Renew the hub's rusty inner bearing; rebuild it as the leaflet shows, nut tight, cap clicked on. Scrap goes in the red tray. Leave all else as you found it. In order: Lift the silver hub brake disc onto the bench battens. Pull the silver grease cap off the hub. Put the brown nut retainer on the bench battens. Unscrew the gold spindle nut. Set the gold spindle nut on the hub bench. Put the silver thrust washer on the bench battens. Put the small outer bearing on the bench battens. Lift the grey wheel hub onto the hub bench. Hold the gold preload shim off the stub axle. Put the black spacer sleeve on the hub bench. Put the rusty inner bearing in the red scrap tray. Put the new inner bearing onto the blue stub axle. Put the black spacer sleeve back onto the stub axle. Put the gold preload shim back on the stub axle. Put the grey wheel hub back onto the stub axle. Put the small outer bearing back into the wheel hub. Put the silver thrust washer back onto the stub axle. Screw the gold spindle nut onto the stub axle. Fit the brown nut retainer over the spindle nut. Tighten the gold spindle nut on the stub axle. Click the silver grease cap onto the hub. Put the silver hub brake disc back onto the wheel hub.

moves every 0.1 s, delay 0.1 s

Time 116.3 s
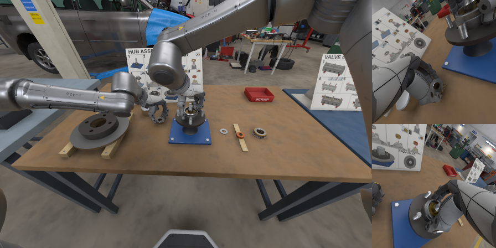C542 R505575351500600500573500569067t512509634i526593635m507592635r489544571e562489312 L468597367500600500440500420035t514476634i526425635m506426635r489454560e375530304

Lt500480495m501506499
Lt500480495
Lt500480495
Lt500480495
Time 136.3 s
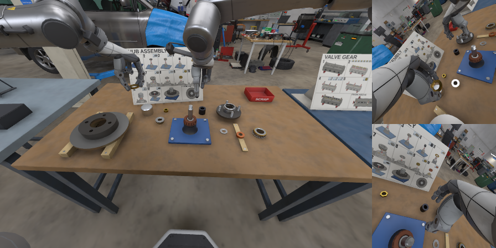C542 R513559368500600501529500596066t512510634i526592636m507592636r489544571e583488307 L451550360500600500440500420029t514475634i526429635m507430635r489453560e367509284

R482514460 Lt499487497
R489528475 Lt499487497
R495535489 Lt499487497
R500538496 Lt499487497
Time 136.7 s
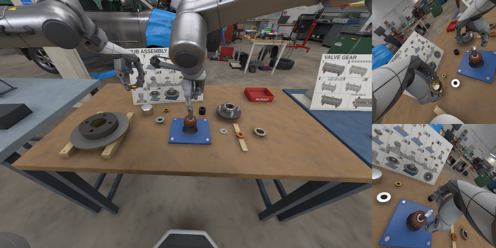C542 R505563352500600501529499596066t512510634i526592636m507592636r489544571e578485307 L451550360500600500440500420029t514475634i526429635m507430635r489453560e368509284

R501537498e492514513 Lt499487497
R501535498 Lt499487497
R501531499 Lt499487497
R501522499 Lt499487497
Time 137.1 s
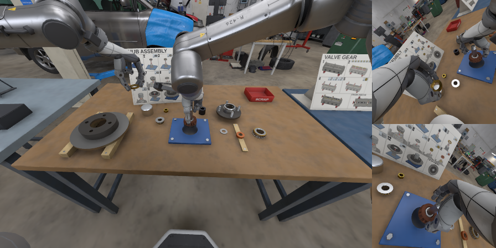C542 R505580351500600500529500596066t512510634i526592636m507592636r489544571e575491312 L451550360500600500440500420029t514475634i526429635m507430635r489453560e367509284

R501510499 Lt499487497
Lt499487497
Lt499487497
Ri500501500m500499500 Lt499487497
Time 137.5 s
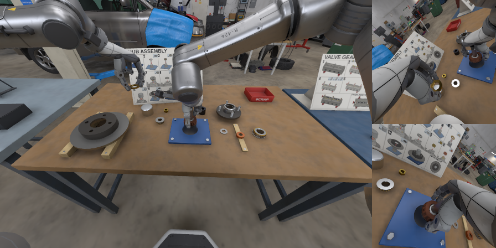C542 R505585351500600500529500596066t512510634i526592636m507592636r489544571e573493314 L451550360500600500440500420029t514475634i526429635m507430635r489453560e367509284

Rt501504500i500498500m500496500 Lt499487497
Rt501505500i500496500m500495500 Lt499487497
Rm500495500 Lt499487497
Rt501504500i500496500m500494500 Lt499487497
Rt501504500i500496499m500494499 Lt499487497
